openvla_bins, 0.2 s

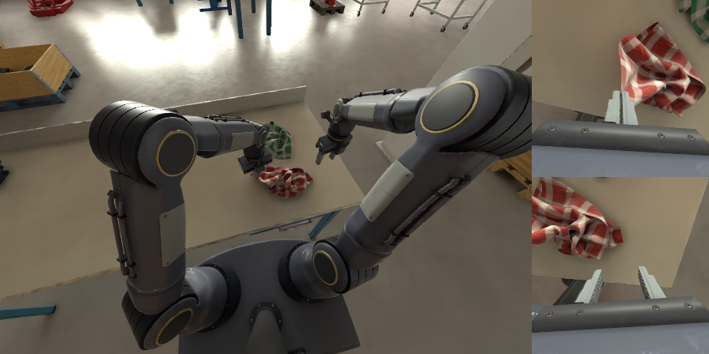R 232 -72 693, -3 53 85, 90 -35 25, 55. L -35 -11 704, 2 51 86, 88 -41 22, 2. Base. Head -12 57. Camera 1570, 0 -54 -84

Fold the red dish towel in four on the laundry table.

125 126 125 132 111 118 128 122 115 107 137 144 146 0 128 128 128 128 128
